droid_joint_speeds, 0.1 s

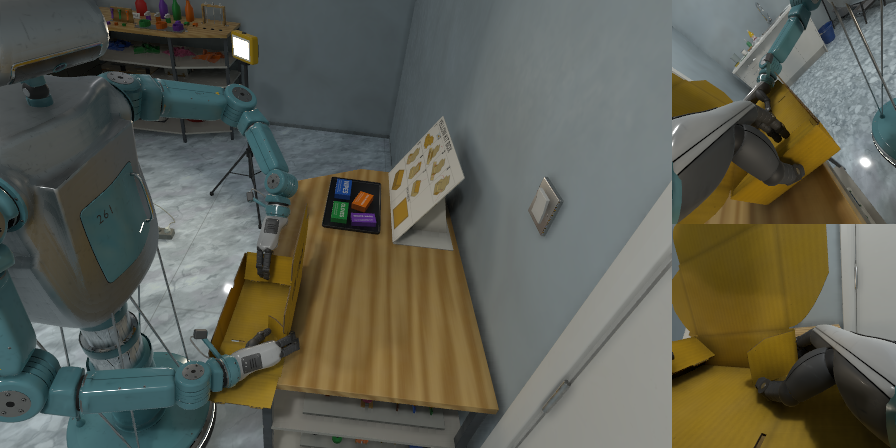R joints 6 16 -17 86 92 -25 -28, 483 -82 8, 23 83 -51, 94 -4 34, 42, tips 32 22 122, 20 79 125, 5 78 125. L joints 79 45 -103 97 114 -37 -60, 417 111 47, 0 -10 -100, 2 100 -10, 48, tips 16 -18 124, 21 -78 125, 4 -83 125. Torso joints 366. Base. Camera 582 -654 818, 1 79 -62, 99 7 9

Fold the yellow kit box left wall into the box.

[0.00, 0.00, 0.00, 0.00, -0.01, 0.00, 0.01, 0.50, 0.000, 0.000, 0.000, 0.000, 0.000, 0.000, 0.000, 0.000, 0.000, -0.03, -0.04, -0.04, -0.07, -0.06, -0.01, 0.05, 0.55, 0.000, -0.010, 0.000, 0.001, 0.048, -0.001, 0.000, 0.026, 0.002, 0.000, 0.000, 0.000, 0.00]
